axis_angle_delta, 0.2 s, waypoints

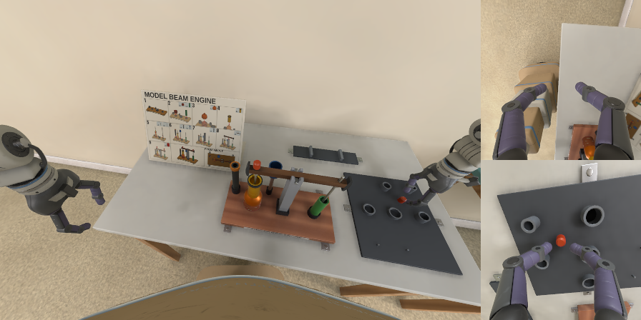R 377 -579 832, -1 0 -100, -94 33 1, 29, tips 0 -23 146, 0 23 147. L 268 372 952, 0 0 -100, 100 -8 0, 47, tips 0 32 146, 0 -31 147. Base. Head 0 52. Camera 95 -1 1386, 62 0 -79, 0 -100 0

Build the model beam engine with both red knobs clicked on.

right position: 0.0 0.0 -1.5; gripper: 2.9; thumb: 0.0 0.0 0.0; index: 0.0 0.0 0.0
left position: 0.0 0.0 0.0; rotation: -1.00 -0.01 0.06 0.1; thumb: 0.0 0.0 0.0; index: 0.0 -0.1 0.0
base: 0.0 0.0 0.0
head: -0.1 0.0
